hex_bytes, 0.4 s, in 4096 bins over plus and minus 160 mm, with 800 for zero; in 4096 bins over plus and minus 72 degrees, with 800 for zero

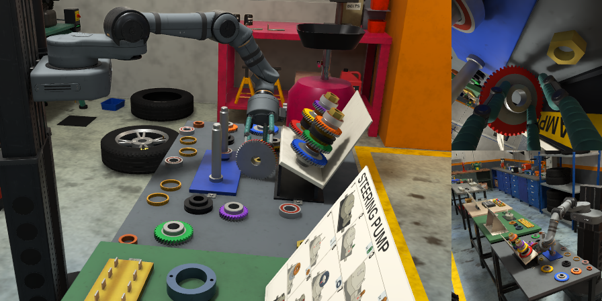R 115 569 1351, -8 65 -75, 35 72 59, 57. Base. Camera 583, 1 38 93, 100 -2 0

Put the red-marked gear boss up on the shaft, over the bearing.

7EB7BC7BD78C8267F7AF6800800800
